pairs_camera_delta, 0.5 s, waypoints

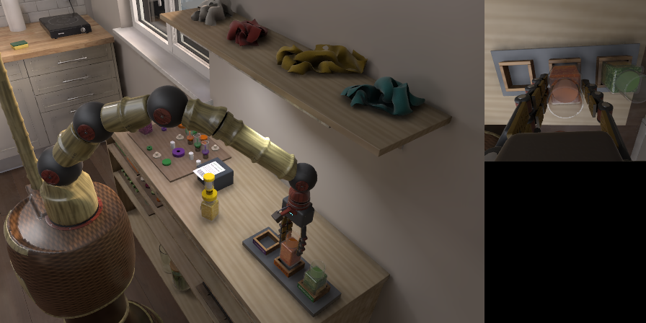R 162 265 1290, -2 80 61, 60 50 -63, 55. Base. Camera 1112, 2 -80 -60

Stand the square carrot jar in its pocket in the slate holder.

position x=+0 y=+10 z=+7 grip=-15 | base forward=+0 left=+0 turn_left=+0.0
